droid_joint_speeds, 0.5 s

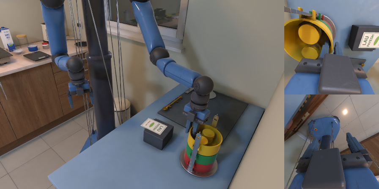R joints -14 -25 134 0 -109 14, 270 -170 139, 0 0 -100, 0 -100 0, 94. L joints 6 38 58 5 -93 -71, 663 252 149, 6 -9 -99, -91 -42 -2, 21. Torso joints 793. Base. Camera 1140 -186 716, -78 32 -53, 37 93 3

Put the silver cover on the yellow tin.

[0.00, 0.00, 0.00, 0.00, 0.00, 0.00, 0.00, 0.01, 0.01, 0.31, 0.01, -0.31, 0.02, 0.78, 0.000, 0.000, 0.000, 0.000]
